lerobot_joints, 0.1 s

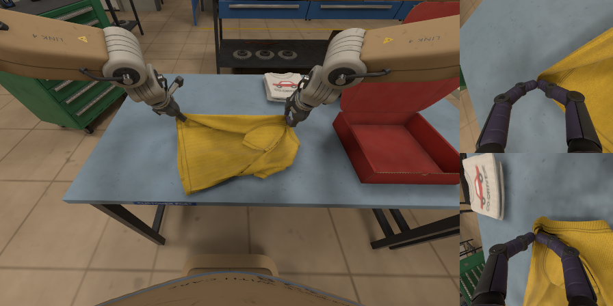R joints 112 18 -124 87 -51 -12 -26, 584 -203 78, 55 0 -83, -83 -9 -55, 0, tips 0 -10 144, 0 6 143. L joints 113 15 -126 85 -50 -10 -144, 589 189 81, 56 1 -83, -47 -82 -32, 0, tips 0 10 144, 0 -6 143. Torso joints 423. Base. Head 0 52. Camera 106 0 485, 61 0 -79, 0 -100 0
{"right_j1.pos": 112.1, "right_j2.pos": 18.2, "right_j3.pos": -124.1, "right_j4.pos": 86.9, "right_j5.pos": -51.1, "right_j6.pos": -11.6, "right_j7.pos": -26.3, "right_grip.pos": 0, "right_thumb_x.pos": 0.0, "right_thumb_y.pos": -9.8, "right_thumb_z.pos": 144.2, "right_index_x.pos": 0.0, "right_index_y.pos": 6.3, "right_index_z.pos": 143.4, "left_j1.pos": 113.0, "left_j2.pos": 14.6, "left_j3.pos": -125.9, "left_j4.pos": 84.8, "left_j5.pos": -50.2, "left_j6.pos": -10.1, "left_j7.pos": -143.8, "left_grip.pos": 0, "left_thumb_x.pos": 0.0, "left_thumb_y.pos": 10.1, "left_thumb_z.pos": 143.5, "left_index_x.pos": 0.0, "left_index_y.pos": -5.6, "left_index_z.pos": 143.3, "t1.pos": 423.1, "forward.pos": 0.0, "left.pos": 0.0, "turn_left.pos": 0.0, "pan.pos": -0.1, "tilt.pos": 52.0}

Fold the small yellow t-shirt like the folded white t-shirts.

{"right_j1.pos": 108.5, "right_j2.pos": 17.1, "right_j3.pos": -123.0, "right_j4.pos": 80.9, "right_j5.pos": -49.8, "right_j6.pos": -12.0, "right_j7.pos": -30.4, "right_grip.pos": 0, "right_thumb_x.pos": 0.0, "right_thumb_y.pos": 10.2, "right_thumb_z.pos": 133.3, "right_index_x.pos": 0.0, "right_index_y.pos": -20.2, "right_index_z.pos": 127.5, "left_j1.pos": 110.2, "left_j2.pos": 12.8, "left_j3.pos": -126.9, "left_j4.pos": 78.5, "left_j5.pos": -47.7, "left_j6.pos": -8.8, "left_j7.pos": -146.9, "left_grip.pos": 0, "left_thumb_x.pos": 0.0, "left_thumb_y.pos": -8.8, "left_thumb_z.pos": 133.5, "left_index_x.pos": 0.0, "left_index_y.pos": 20.3, "left_index_z.pos": 127.1, "t1.pos": 423.5, "forward.pos": -0.2, "left.pos": 0.2, "turn_left.pos": 0.0, "pan.pos": -0.1, "tilt.pos": 51.9}
